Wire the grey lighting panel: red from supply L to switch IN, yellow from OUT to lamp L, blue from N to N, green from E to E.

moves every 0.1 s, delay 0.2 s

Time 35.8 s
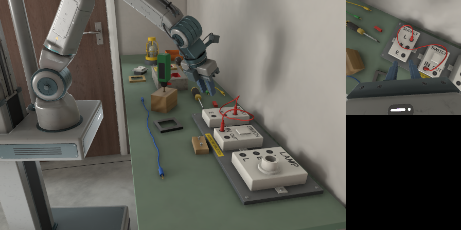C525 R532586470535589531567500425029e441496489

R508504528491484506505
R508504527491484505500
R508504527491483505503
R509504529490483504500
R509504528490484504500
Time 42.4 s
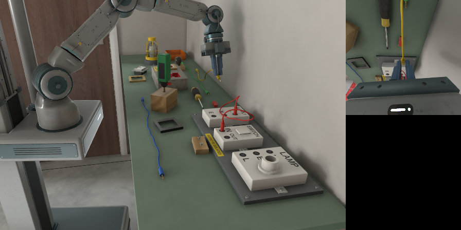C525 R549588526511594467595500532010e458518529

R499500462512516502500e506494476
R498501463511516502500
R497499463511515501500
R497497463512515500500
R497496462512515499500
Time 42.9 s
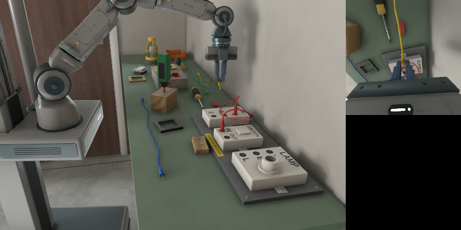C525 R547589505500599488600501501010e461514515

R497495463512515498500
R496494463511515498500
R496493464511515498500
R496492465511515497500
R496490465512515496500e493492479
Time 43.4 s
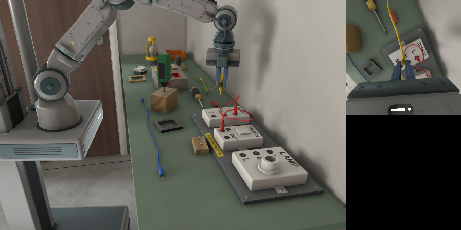C525 R545586486502600510597500474010e460509501

R495488465511515495500
R495488465511515495500
R495487466510515495500
R494487466510515494500
R494486467510515493500
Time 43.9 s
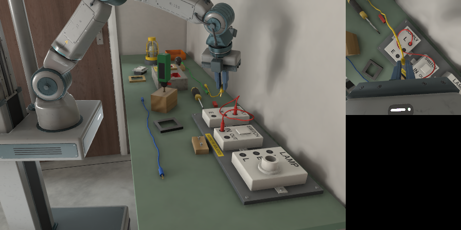C525 R542581468516595527586500449010e456505489

R495487466509516493500
R496490464509516492500
R496496465508515492500
R497505466508515491500
R500515470507515491500
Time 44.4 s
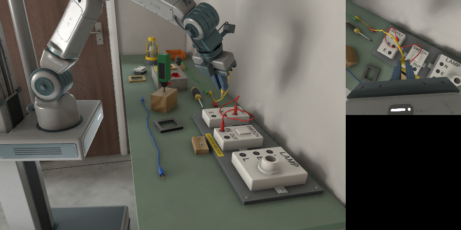C525 R539575450537586535568500427010e449501480

R503526478507515490500e502503490
R505533486506515491500
R506540494505512492500
R506542498503509494500
R505535500
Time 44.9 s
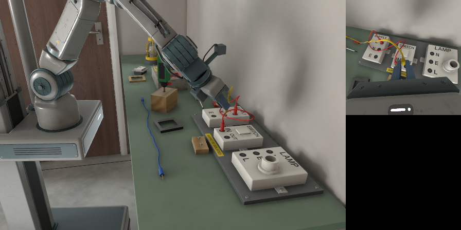C525 R540586438559574532547500412011e448501473

R504522501
R502510502500500500500
hold
hold
hold
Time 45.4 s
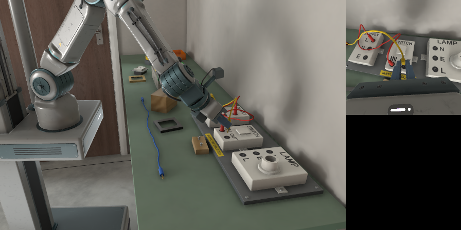C525 R542599438564571530542500409011e453505470

R499502499501500498500
R499505498501500496500
R499507498501500496500
R499507499
R499508500
R500508500
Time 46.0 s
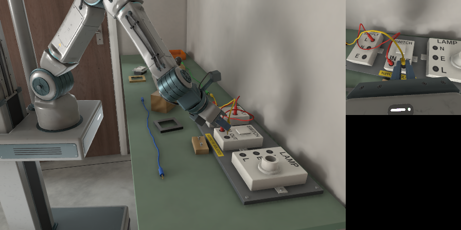C525 R541601438567568530542499409011e453506468

R500506500
R500502500
hold
hold
R500504500
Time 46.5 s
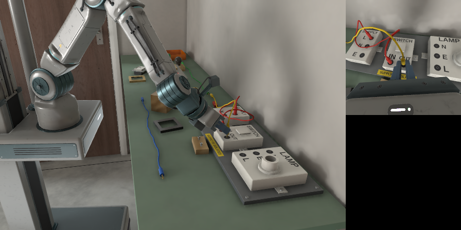C525 R541604438567567531542499409011e454507467

R500508500
R500511500
R500512500
R500512500499500502500
R500515500
hold
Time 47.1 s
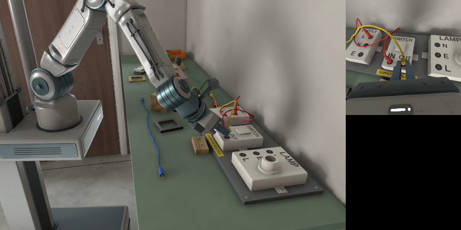C525 R541606438568566531542499409011e455508466

hold
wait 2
R500507500
R499504500
R499501500500500502500
R499498500
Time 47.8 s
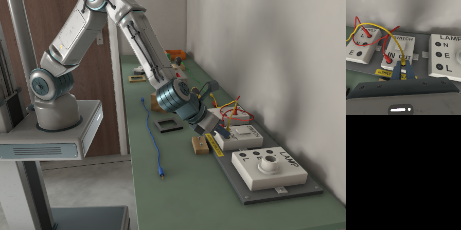C525 R541607438568567531542499409011e456509466

hold
hold
R500498500500500500510
R500498500500500500507
hold
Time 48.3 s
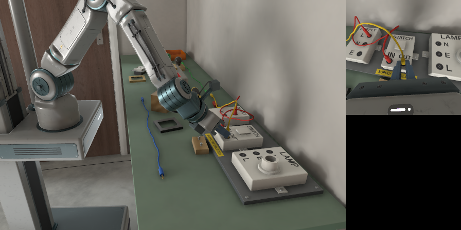C525 R541607438567568530542500409011e455508466

hold
R500500500
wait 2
R493490497
R486479496500501500500
R479467498500503501500
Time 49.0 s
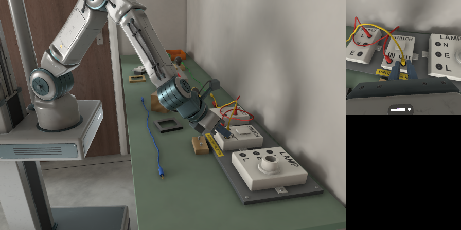C525 R541606438567568530542500409018e455508466

R477461503499506504500
R478462507497511507500
R482467511497514509504
R487473516497516510500
R490478521498516511505
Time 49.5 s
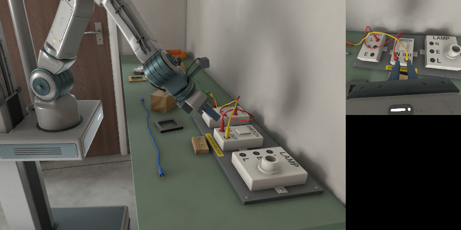C525 R531591438566572523533500406018e441497474

R494484528498516511500
R498489531499516510504
R502494533499516510500e495499528
R504498534500517511504
R506502535501517511500
